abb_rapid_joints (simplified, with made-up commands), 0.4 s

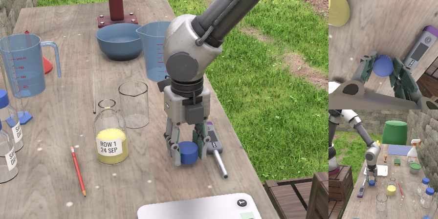R joints 105 22 118 0 40 -116, 69 -518 40, 0 -1 -100, -19 98 0, 44. Camera 825 -664 608, -85 11 -52, 15 99 -3
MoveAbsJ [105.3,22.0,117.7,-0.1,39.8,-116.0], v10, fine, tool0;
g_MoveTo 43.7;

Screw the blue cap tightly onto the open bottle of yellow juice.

MoveAbsJ [104.7,14.6,111.9,-1.8,52.3,-129.2], v300, fine, tool0;
g_MoveTo 26.0;
